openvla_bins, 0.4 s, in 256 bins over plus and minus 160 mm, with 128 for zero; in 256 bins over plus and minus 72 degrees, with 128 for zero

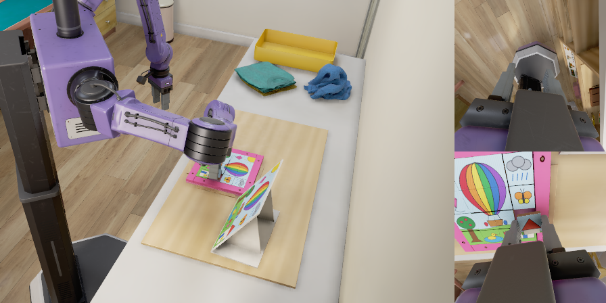R -39 60 1413, -7 79 61, -18 59 -78, 38. L -251 -183 1682, -7 78 62, 62 52 -59, 51. Base. Camera 1781, 7 -78 -62

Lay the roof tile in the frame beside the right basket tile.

129 128 132 128 131 131 73 128 128 128 128 128 128 139 128 128 128
